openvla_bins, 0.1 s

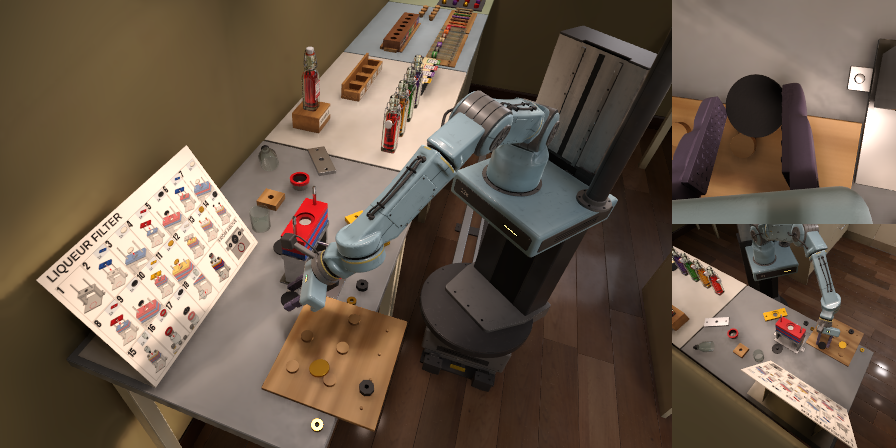R -89 134 935, -70 48 53, 7 -69 72, 40. Base. Camera 1689, 1 -72 -69

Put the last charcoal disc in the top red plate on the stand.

139 113 127 128 131 131 127 128 128 128
